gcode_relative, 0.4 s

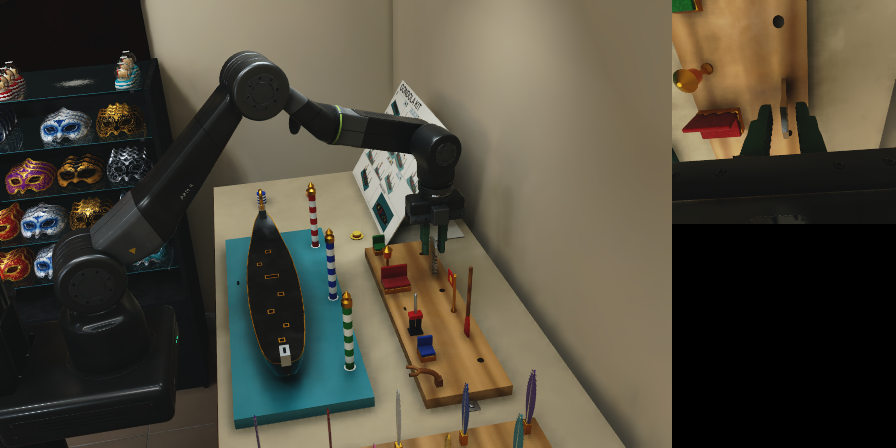R 719 88 88, 0 0 -100, 100 0 0, 23. Base. Camera 353 -1007 805, 13 86 -50, 98 -18 -5

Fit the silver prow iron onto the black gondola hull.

G91 G1 X0.3 Y0.1 Z0.9 A0.0 B0.0 C0.0 S0.4
